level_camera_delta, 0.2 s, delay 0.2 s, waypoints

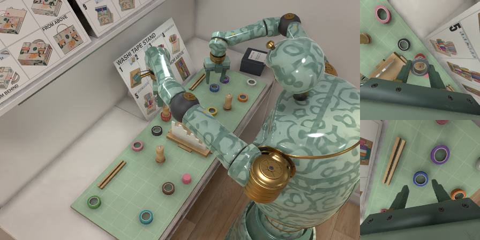R 169 978 1173, 0 100 0, 99 0 17, 60. L -77 912 969, 1 100 -1, -6 1 100, 43. Base. Camera 1048, 0 73 68, 100 0 0

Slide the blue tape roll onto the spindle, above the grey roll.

R502503503500500499500 L500502504500500501490 B500501500
